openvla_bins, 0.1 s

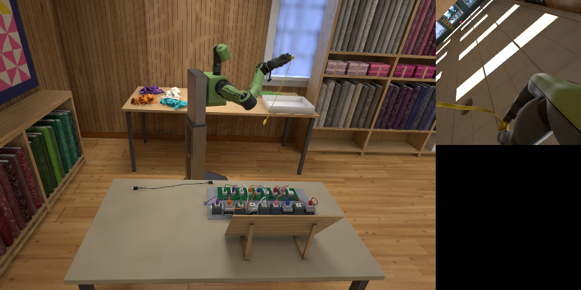R 449 -534 1618, 32 6 -95, 83 -51 24, 3, tips 15 33 124, 16 57 125, 7 45 63, -10 42 56. Base. Camera 1801, 6 -88 -47

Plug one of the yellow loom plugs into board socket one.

128 128 128 128 128 128 0 128 128 128 128 128 128 128 128 128 128 128 128 151 128 118
